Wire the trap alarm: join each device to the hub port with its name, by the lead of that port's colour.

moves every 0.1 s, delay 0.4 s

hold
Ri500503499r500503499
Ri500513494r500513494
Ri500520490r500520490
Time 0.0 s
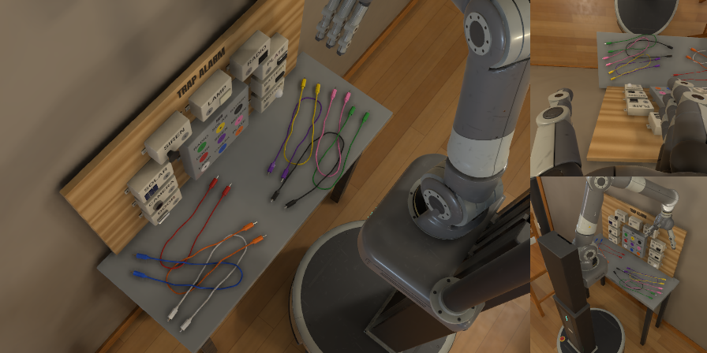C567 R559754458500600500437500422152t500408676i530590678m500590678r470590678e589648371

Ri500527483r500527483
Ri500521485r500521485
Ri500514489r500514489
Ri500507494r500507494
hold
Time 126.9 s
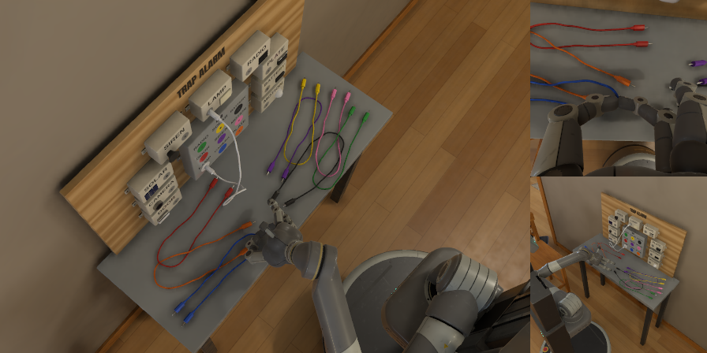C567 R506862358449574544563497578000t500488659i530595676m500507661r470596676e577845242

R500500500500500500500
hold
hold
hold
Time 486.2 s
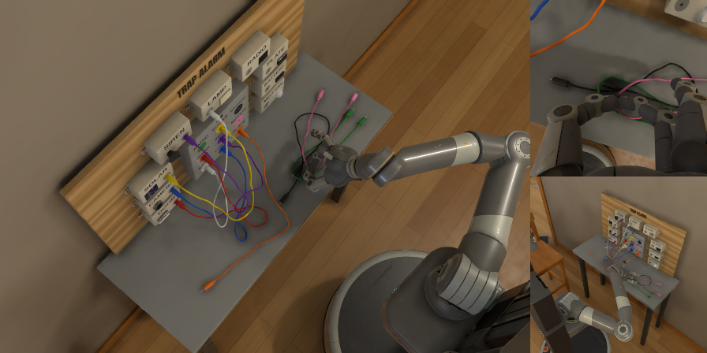C567 R543861409444576532541491591000t500488659i530595676m500507661r470595676e676831408

Rr500504496
Rt500498500m500501500r500504496
Ri500501499
Rr500503497
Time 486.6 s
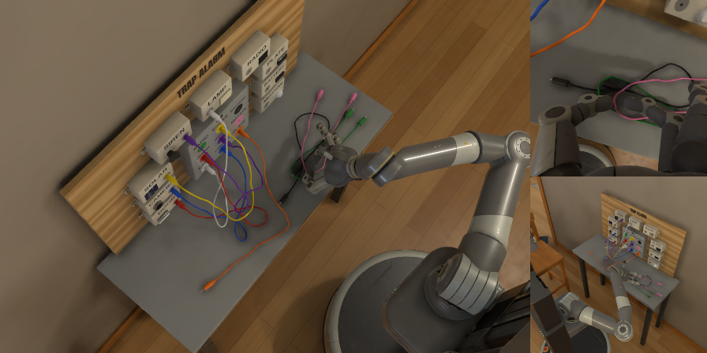C567 R543861409444576532541491591019t500478658i530619662m500520660r470621660e676831408

Rr500503497
hold
Rr500503497
hold
Rr500503497
R500499501r500506494
R501499502
R502499502
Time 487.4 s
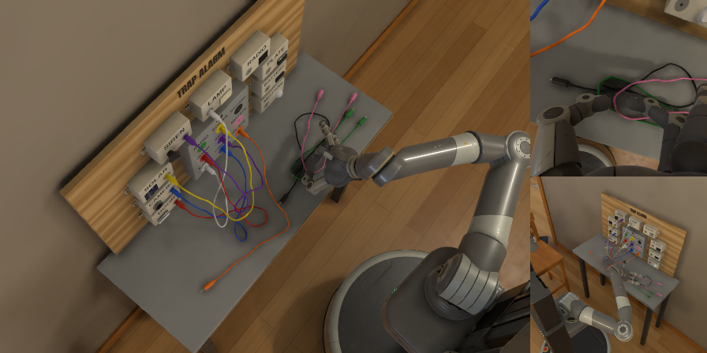C567 R543861409444576532541491591023t500476658i530625657m500522660r470618663e676831408

R504498504
R509493511
R514488518500501500500
R516483526500507501500e513495493
R515481532501515502500e508486495
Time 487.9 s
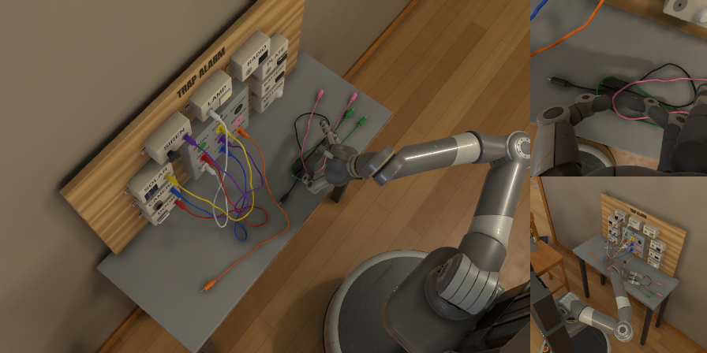C567 R544861410444576532541491591023t500476658i530625657m500522660r470619662e677831408

R510483534503524503500e498466498
R504487533504532504500e484450502
R500492533504535504500e471444504
R500497533505535503500e460442503
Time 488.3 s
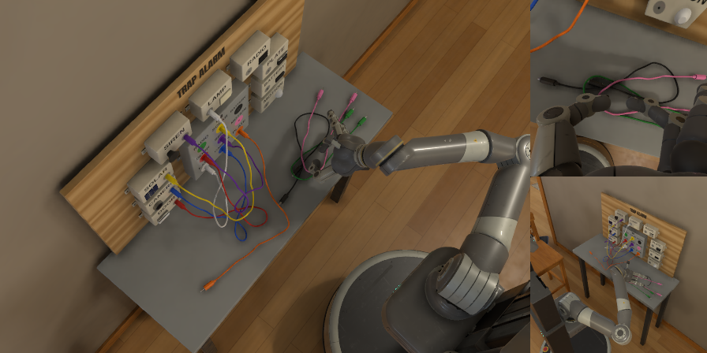C567 R549856418445576535545491589023t500476658i530625657m500522660r470619662e682830405

R499501535507535501500e449442502
R498505536508535500500e438447501
R497509535508534498500e430457500
R496511534508532496500e426474501
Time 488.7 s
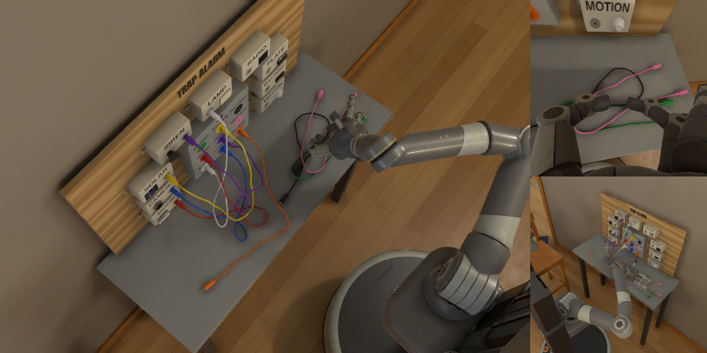C567 R552850433462571559579492561023t500476658i530625657m500522660r470619662e676812406

R495513532508530495500e426488501
R494516530507528494500e427496499
R494514525505523494500e438502497
R495511518504517496500e454507497
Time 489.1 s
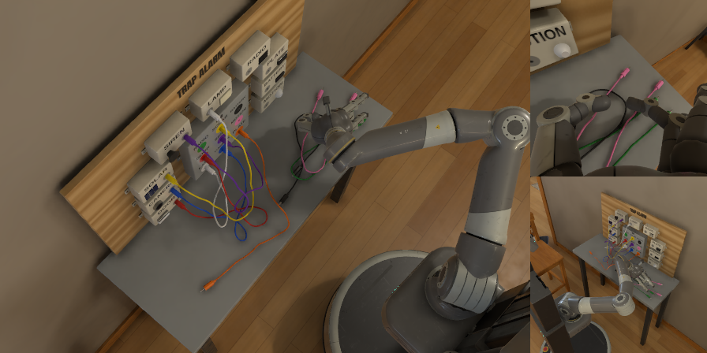C567 R553852449497564576598489513023t500476658i530625657m500522660r470619662e651791406

R498507509502509498500
hold
hold
R500500500
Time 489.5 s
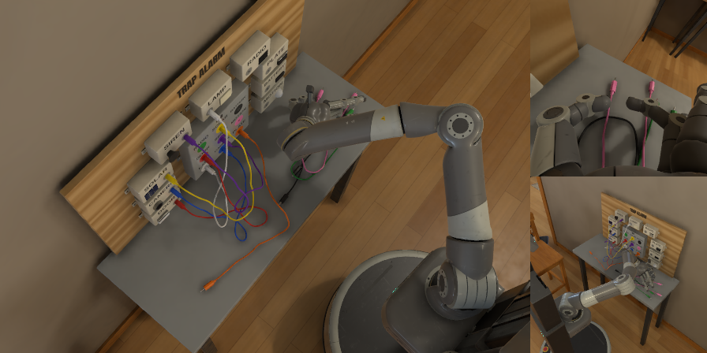C567 R551858463534556576594482472023t500476658i530625657m500522660r470619662e622788406

hold
hold
R500505505501501502500t500503500m500498500
R501510510502501504500t500502499i500499501m500497499r500505495
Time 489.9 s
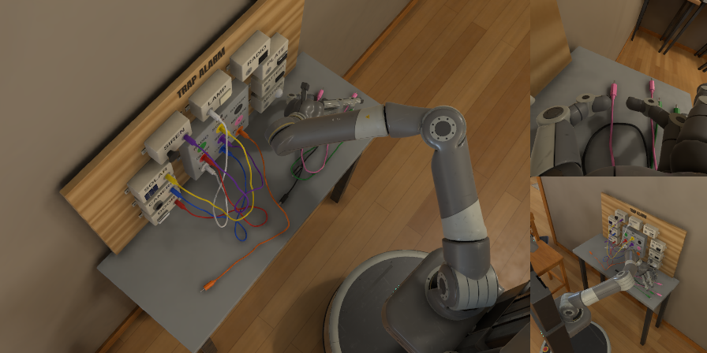C567 R551860465541554574591481464023t500476658i530625657m500522660r470619662e616790405

R504514514502501503500t500502500i500499500m500498500r500506495
R506514516t500502499i500499501m500497499r500505496
R506512514t500501500i500501499m500500501r500505495e507514508
R505509510t500501499i500499501m500497499r500502498
R503505505t500500501i500501500m500501500r500502498
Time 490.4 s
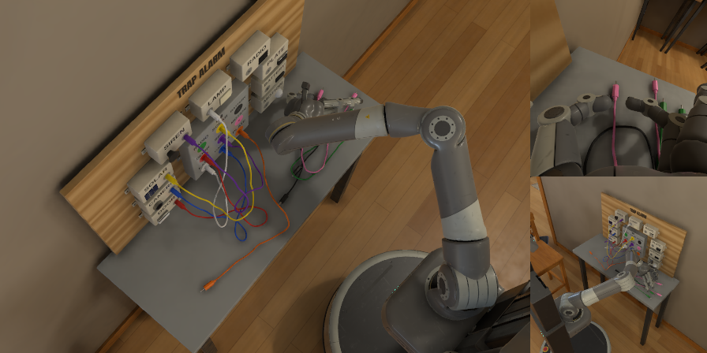C567 R551862467540554574591484463020t500477658i530625657m500521660r470619662e616791406

Rt500500501m500501500
hold
hold
Rt500500499
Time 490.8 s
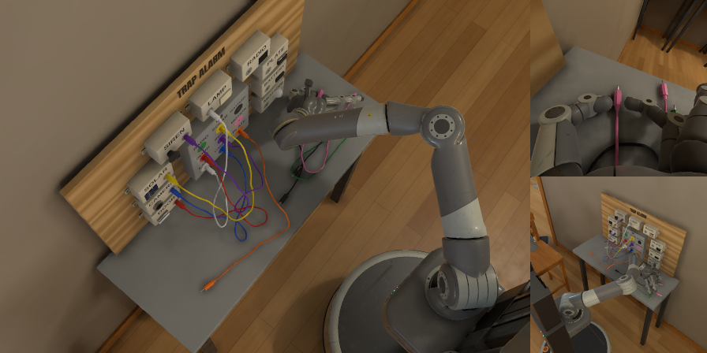C567 R553867473540554574591485462017t500478658i530624657m500519660r470624657e618797409

Rt500506499m500496500
Rt500505500
Rm500495500
Rt500504500m500496500
Rm500496501
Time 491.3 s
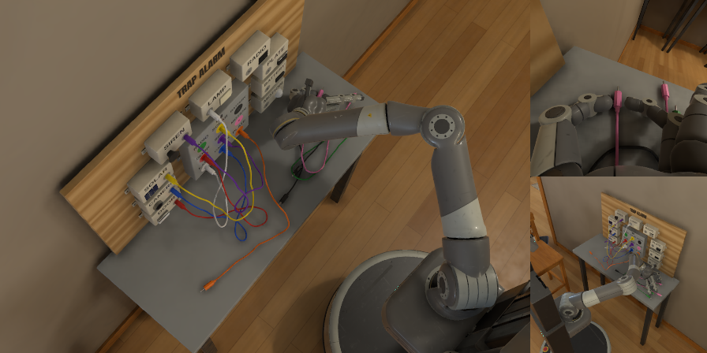C567 R553867473540554574591485462018t500478658i530624658m500520660r470625656e618797409

Rt500504500m500496501
Rt500499499m500499499
Rt500503497i500499501m500493495r500496504
Rt500508494i500495504m500486490r500493506
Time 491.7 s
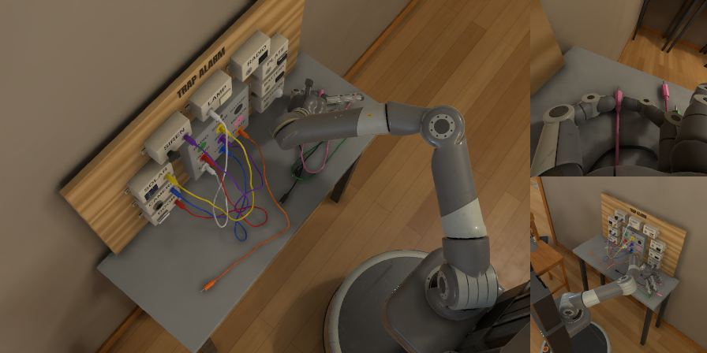C567 R553867473540554574591485462008t500483658i530624658m500515660r470625656e618797409

Rt500511493i500491507m500482489
Ri500492506r500493506
Rt500512493i500492506m500481489r500492506
Ri500492505
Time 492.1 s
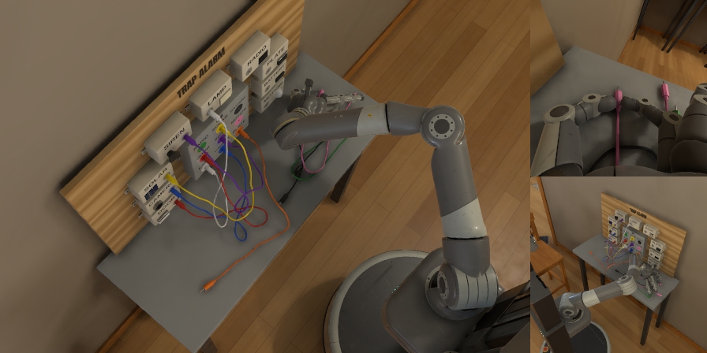C567 R553867473540554574591485462006t500484658i530624658m500513660r470625656e618797409

Ri500492505r500492506
Ri500492505r500492506
Ri500492505
R500494499501499502500t500517489i500492505m500475482r500492506
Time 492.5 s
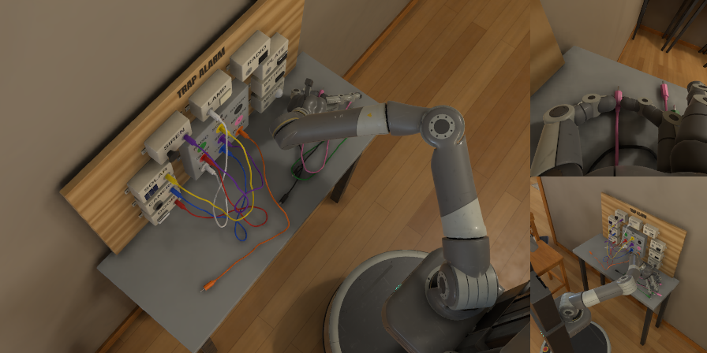C567 R553867473540554574591484462006t500484658i530614665m500513660r470621660e618797409

R500481497501498502500t500518488i500494503m500473481
R501467489501494503500t500519488m500472480r500492505e520479493
R503459477499489504500t500516490i500497501m500476484r500492505e535472490
R504457466498483504500t500513492i500495502m500480488r500492505e547471487
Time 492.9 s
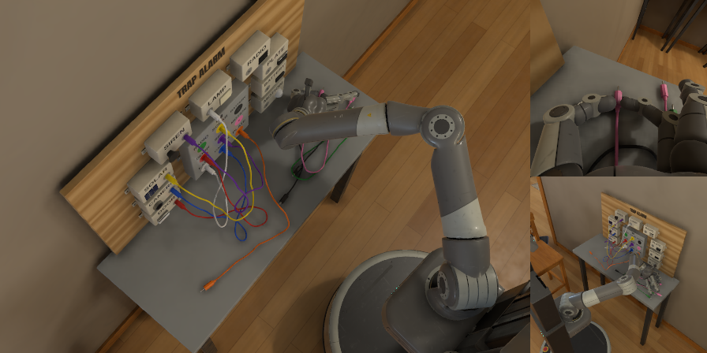C567 R554867473540554574591484462006t500484658i530604672m500513660r470618662e618797409

R501461457498478504500t500514491m500479486r500492505e554477487
R498467452497475504500t500516490m500476484r500492504e555490490
R493472451497474503500t500517489i500499500m500474482r500493503e551500493
R488475450498473502500t500519487m500471479r500495502e543511498
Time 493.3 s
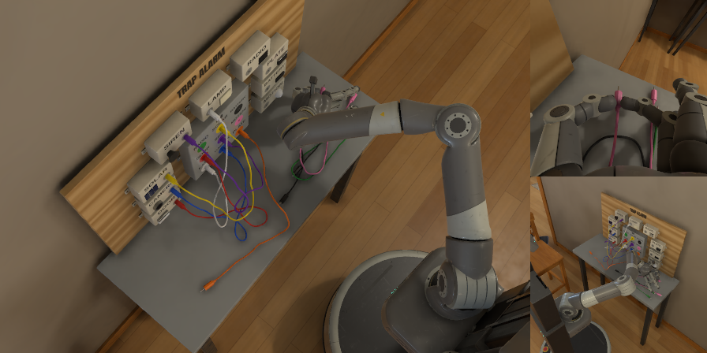C567 R554855468531556577595488471006t500484659i530598675m500513660r470608669e627788406

R483479451498472502500i500501500r500496502e535521503
R478481454498472502500e525526507
R473483455499472502500e514531511
R466486458500473502500e502535516
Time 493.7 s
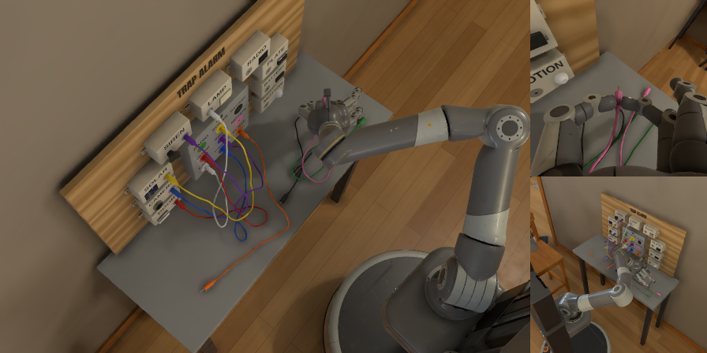C567 R552840448498559581599493507006t500484659i530593677m500513660r470598675e650782402

R459490464500474503500e490539519
R450495476500477503500e479539521
R443500490500481504500e466539520
R442505504500487504500e461534517
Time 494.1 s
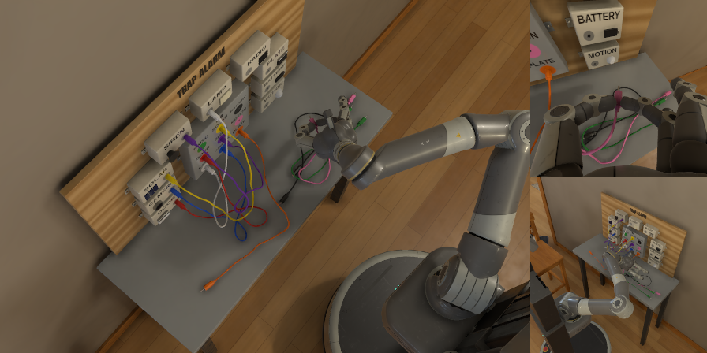C567 R542831426465560572588496547006t500484659i530595677m500513660r470594676e662792404

R448508516500493503500e461530513
R458507521e468523509
R470506519500499501500
R482503513
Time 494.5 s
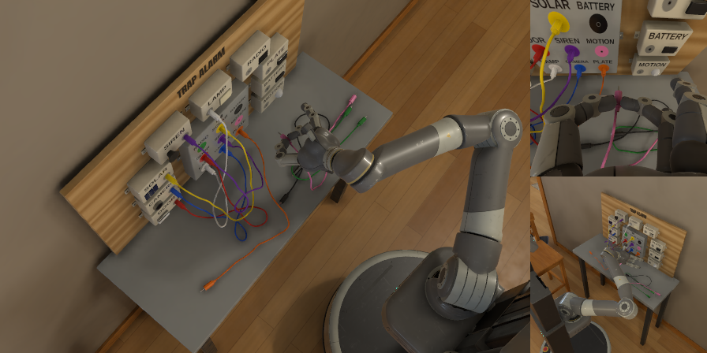C567 R521828415441558556568498574005t500484659i530594677m500513660r470594677e652807412

R492501506
Rt500518488m500473481
Rt500515491i500497501m500478486r500497501
R500501501t500511493i500496501m500483490r500495502
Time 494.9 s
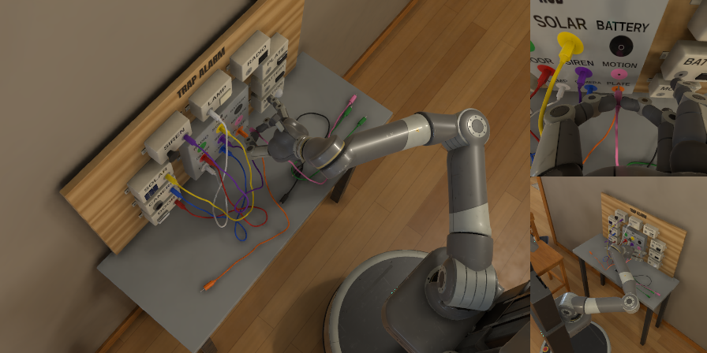C567 R503830422436557552563500578005t500484659i530594677m500513660r470594677e638815416

Rt500509494i500497501m500485492r500497501
Ri500500499r500501500
Ri500502499
hold
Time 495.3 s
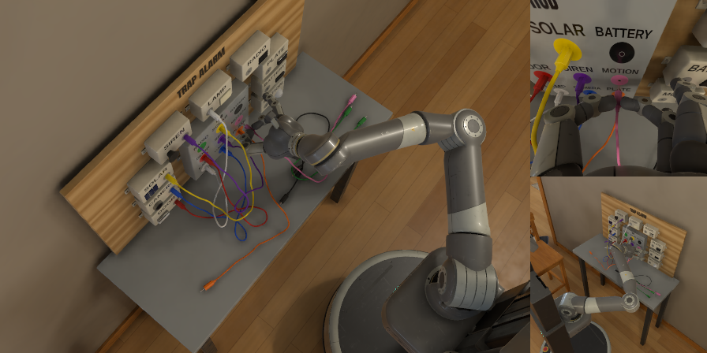C567 R501831424436556552563500578005t500484659i530594677m500513660r470594677e637816416

Ri500502499m500485491r500502499
hold
hold
Ri500512494r500516492
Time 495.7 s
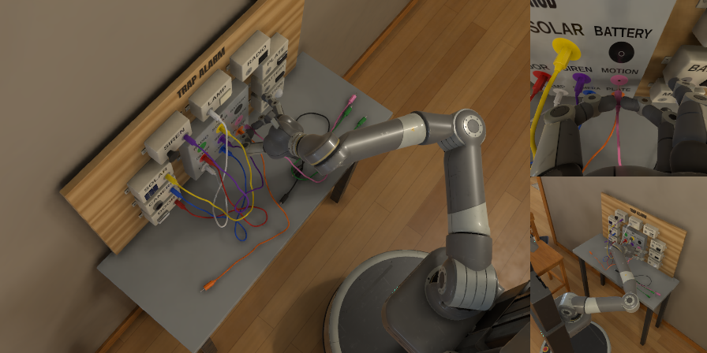C567 R501831424436556552563500578006t500484659i530592677m500513661r470593677e637816416

Ri500517491r500517490
Ri500517490r500517490
Ri500516489r500516488
Ri500513491r500515488
Rr500511490
Ri500506496
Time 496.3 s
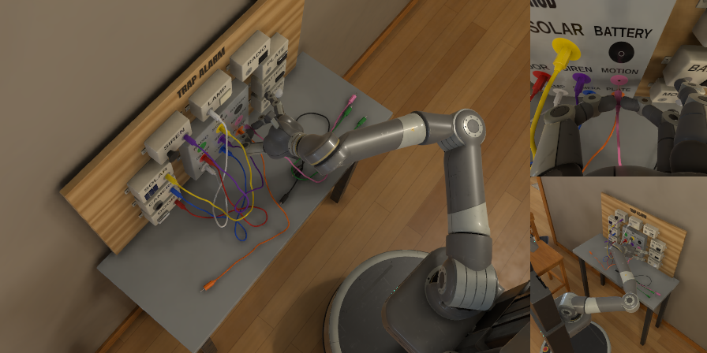C567 R501831424436556552563500578006t500484659i530603672m500513661r470606671e637816416

Ri500506495
hold
hold
hold
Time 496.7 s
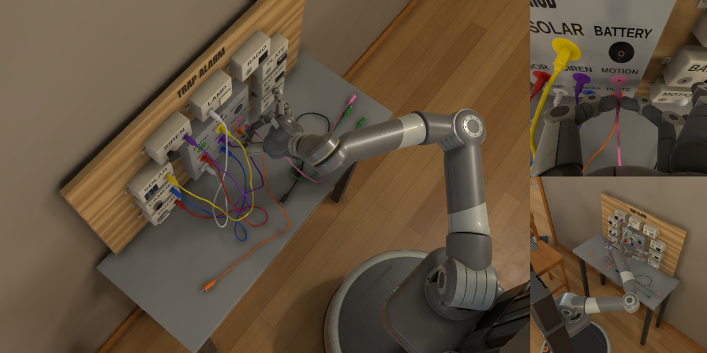C567 R501831424436556552563500578006t500484659i530620660m500513661r470623658e637816416

hold
hold
hold
R500500500501500500500
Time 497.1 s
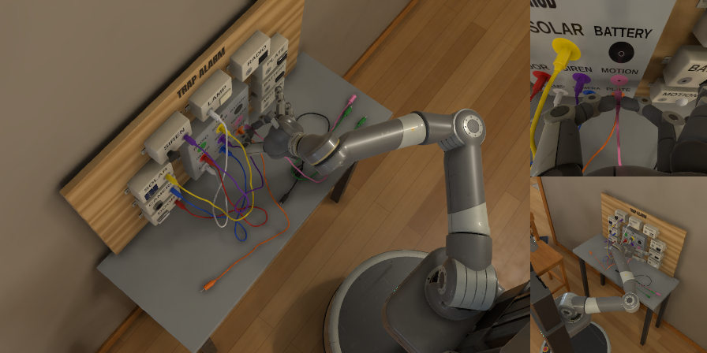C567 R501831424436556552563500578006t500484659i530626656m500513661r470626655e637816416

R500500500501501500500
R498499502
R495499503
R495500504
R497500502
R498500502
R497500502e497505501
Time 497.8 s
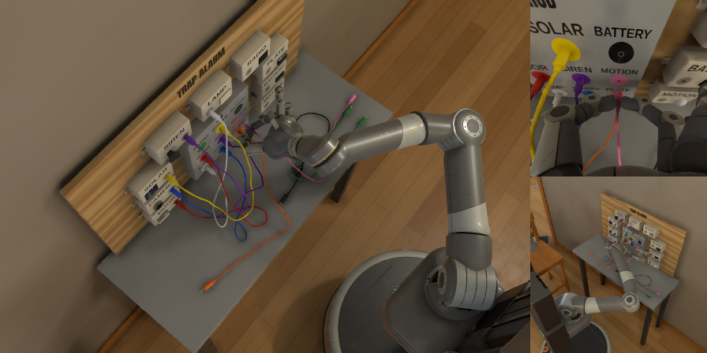C567 R500831424436556553563499577006t500484659i530626656m500513661r470626655e636816416

hold
hold
hold
hold
